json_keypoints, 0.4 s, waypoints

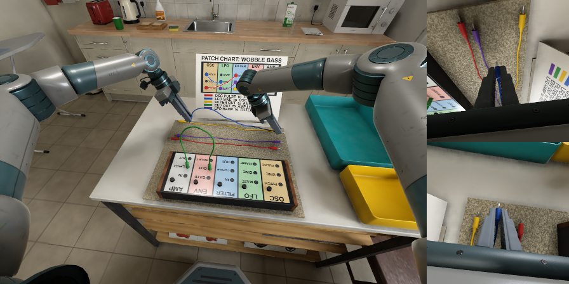R 688 -216 68, -1 -60 -80, -100 2 0, 11. L 699 174 98, -1 -47 -89, 100 -1 0, 10. Base. Head 6 47. Camera 137 10 565, 67 6 -74, 10 -100 0
{"right": {"points": [688.8, -143.4, 163.4, 703.4, -216.1, 67.8, 672.8, -215.6, 67.6]}, "left": {"points": [699.9, 229.6, 204.5, 713.9, 173.6, 98.2, 683.6, 174.0, 98.3]}, "base": [0.0, 0.0, 0.000], "head": [0.097, 0.824]}

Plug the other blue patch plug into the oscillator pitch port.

{"right": {"points": [601.8, -193.2, 293.6, 611.3, -210.4, 174.8, 591.0, -210.1, 174.8]}, "left": {"points": [662.3, 157.8, 259.7, 664.6, 72.4, 174.8, 644.7, 74.1, 174.9]}, "base": [-0.1, 0.0, 0.000]}
